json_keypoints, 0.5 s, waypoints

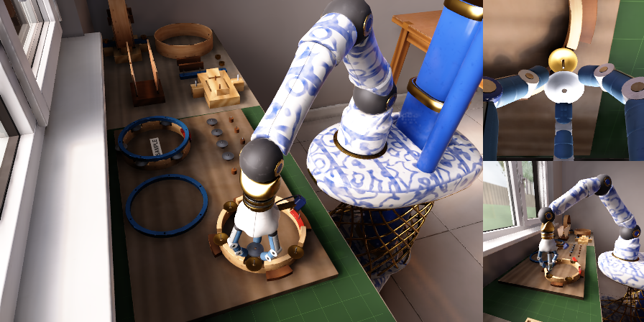R 495 281 107, 0 1 -100, 48 88 1, 32, tips 0 -24 147, 21 12 147, -21 12 147. Base. Camera 667 697 758, -23 -71 -67, -95 30 1
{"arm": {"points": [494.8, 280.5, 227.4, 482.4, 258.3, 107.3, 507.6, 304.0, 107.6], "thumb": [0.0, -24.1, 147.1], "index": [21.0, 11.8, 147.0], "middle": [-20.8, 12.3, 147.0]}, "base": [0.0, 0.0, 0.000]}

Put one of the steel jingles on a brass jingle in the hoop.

{"arm": {"points": [492.2, 279.7, 195.1, 483.4, 264.1, 75.0, 501.5, 296.9, 75.3], "thumb": [0.0, -19.3, 145.5], "index": [16.3, 9.2, 145.2], "middle": [-16.8, 8.3, 145.0]}, "base": [0.0, 0.1, 0.000]}
